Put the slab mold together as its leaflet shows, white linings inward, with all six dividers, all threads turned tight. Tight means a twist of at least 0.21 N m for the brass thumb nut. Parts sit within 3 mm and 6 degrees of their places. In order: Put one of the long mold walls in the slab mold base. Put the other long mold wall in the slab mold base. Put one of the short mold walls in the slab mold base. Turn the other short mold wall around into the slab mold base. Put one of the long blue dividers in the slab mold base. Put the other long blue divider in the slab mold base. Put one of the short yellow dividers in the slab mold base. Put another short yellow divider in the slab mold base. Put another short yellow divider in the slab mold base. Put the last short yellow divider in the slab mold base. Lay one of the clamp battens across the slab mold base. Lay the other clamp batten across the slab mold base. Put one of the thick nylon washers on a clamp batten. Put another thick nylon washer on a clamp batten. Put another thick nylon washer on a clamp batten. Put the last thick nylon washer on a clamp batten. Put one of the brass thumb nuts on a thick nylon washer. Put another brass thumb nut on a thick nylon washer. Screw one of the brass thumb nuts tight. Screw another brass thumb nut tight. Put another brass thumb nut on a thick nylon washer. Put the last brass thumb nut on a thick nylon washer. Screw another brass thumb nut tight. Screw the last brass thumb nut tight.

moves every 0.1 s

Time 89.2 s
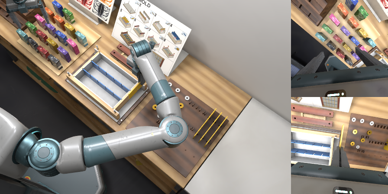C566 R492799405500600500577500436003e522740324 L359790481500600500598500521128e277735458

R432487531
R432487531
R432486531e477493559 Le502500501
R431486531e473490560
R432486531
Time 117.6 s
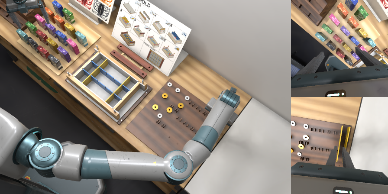C566 R579817359500600500577500436021e524743293 L359790481500600500598500521128e277734458

R498530500
R499535500501501500500
R499531500
R499523499
R498513499
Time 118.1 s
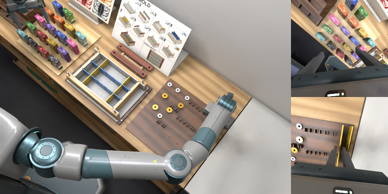C566 R579829359500600500576500435021e524747295 L359790481500600500598500521128e277734458

hold
hold
hold
hold
R499498500500500500479
hold
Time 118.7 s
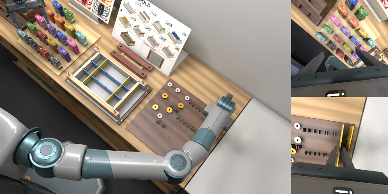C566 R578832359500600501576500435021e524748295 L359790481500600500598500521128e277734458

hold
hold
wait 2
R498488499
R496476500
R487462505e501485495
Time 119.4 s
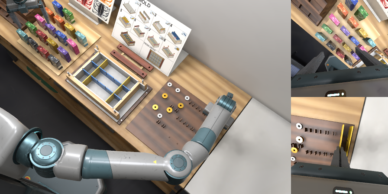C566 R578830359500600500576500435003e524747294 L359790481500600500598500521128e277734458

R474455512500500500500e501481494
R457460520
R445470525
R437480528
R435483530
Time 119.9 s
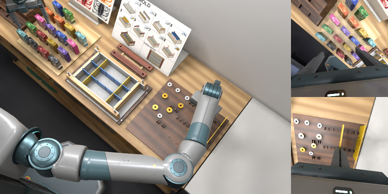C566 R563816367501600500576499435003e524741290 L359790481500600500598500521128e277734458

R433484531
R433484531
R432485531
R433485531
R433485531e501497527
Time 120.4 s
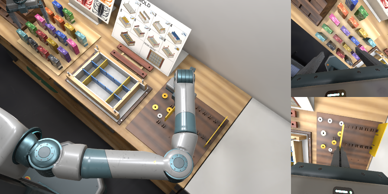C566 R537810380501600500576500435003e524741294 L359790481500600500598500521128e277734458

R433485532e501494532
R433484532e500494536
R433485531
R433484531
R433485530
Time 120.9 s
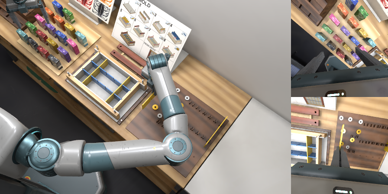C566 R508804394500600500576500435003e524739308 L359790481500600500598500521128e277734458

R433485530
R434485531
R434485531
R434484531e486493557
R433484531e481491560
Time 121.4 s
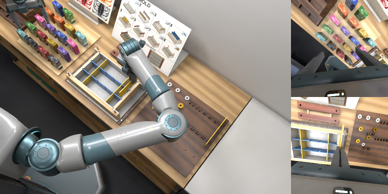C566 R481798407500600500576500435003e521738329 L359790481500600500598500521128e277734458

R433485530e478490561
R434485530
R434486530500499500500
R436490529
R440498528
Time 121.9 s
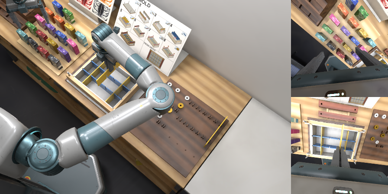C566 R457793418501600500577499436003e511734353 L359790481500600500598500521128e277734458

R451512522
R463525516
R478534509
R489537504
R496534501
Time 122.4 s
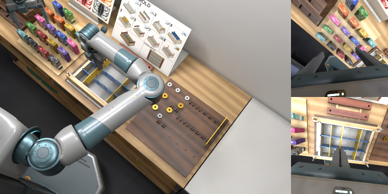C566 R443804425501600500577499436003e503739365 L359790481500600500598500521128e277734458

R498528499
R499518499
hold
hold
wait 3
R501499498
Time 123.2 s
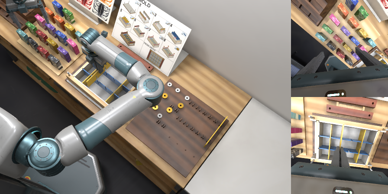C566 R442810425500600500577500436003e502744365 L359790481500600500598500521128e277734458

R502499497
R502500497
hold
hold
R501499499
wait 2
R500500499
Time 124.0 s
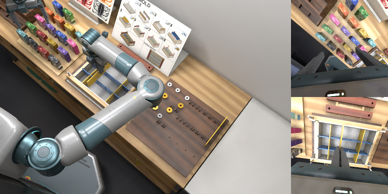C566 R443810425500600500577500436003e503744364 L359790481500600500598500521128e277734458

R500502498
R500505498
R500506498
R501507498
R501507499
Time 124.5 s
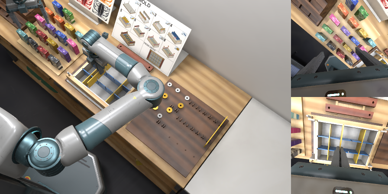C566 R443812425501600500577500436003e503745364 L359790481500600500598500521128e277734458

R501507499
R500507499
R500506498
R500506498
R500506499
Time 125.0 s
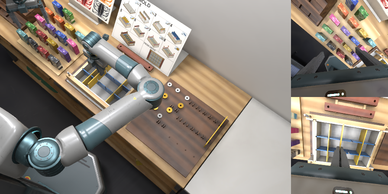C566 R443815425500600500577500436003e503747364 L359790481500600500598500521128e277734458

R500507499
R500507499e499502501
R500507499
R500507498
R500507499
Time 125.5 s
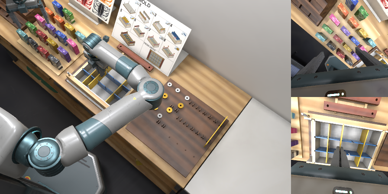C566 R443818425501600500577500436003e503748364 L359790481500600500598500521128e277734458

R500507498
R500507499
R500507499
R500507499
R500506499
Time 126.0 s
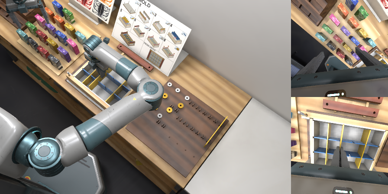C566 R443822425500600500577500436003e502750364 L359790481500600500598500521128e277734458

R500506499
R500506499
R500507498
R500507498
R500507498
